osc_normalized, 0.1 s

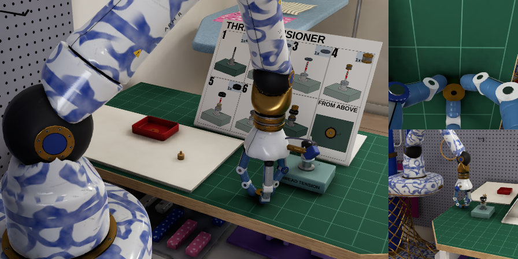R 465 -155 18, 0 0 -100, -87 49 0, 20, tips 0 -17 146, 16 9 146, -16 10 147. Base. Camera -349 -438 551, 80 43 -42, 49 -87 2

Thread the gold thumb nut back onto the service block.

[0.001, 0.000, 0.028, 0.000, 0.000, 0.000, 0.92, 0.000, 0.000, 0.000, 0.000, 0.000, 0.000, 0.000, 0.000, 0.000, 0.000, 0.000, 0.000]
